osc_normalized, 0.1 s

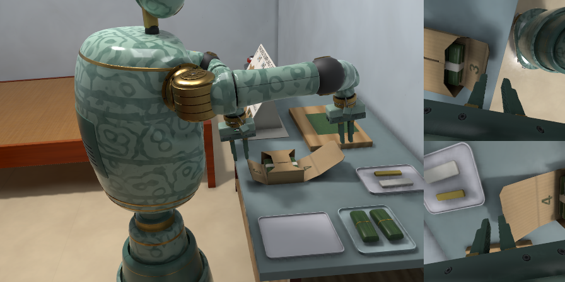R 609 -187 922, 11 -5 -99, -89 44 -12, 15. L 304 -35 888, 10 -4 -99, -89 44 -10, 26. Base. Camera -337 -1071 1575, 41 79 -46, 87 -49 -6

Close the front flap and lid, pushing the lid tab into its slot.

[0.008, -0.032, -0.117, 0.041, 0.070, 0.000, 0.73, -0.026, -0.015, -0.062, -0.007, -0.008, 0.000, 0.53, 0.000, 0.000, 0.000]
